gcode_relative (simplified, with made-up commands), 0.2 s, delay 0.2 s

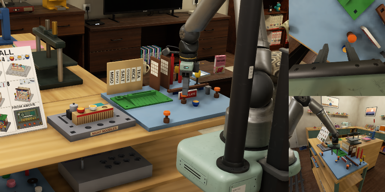R 479 -85 91, 0 0 -100, 75 -66 0, 44. Base. Camera -898 950 701, 80 -49 -35, -51 -86 4

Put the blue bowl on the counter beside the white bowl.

G91 G1 X-1.1 Y-8.3 Z-13.7
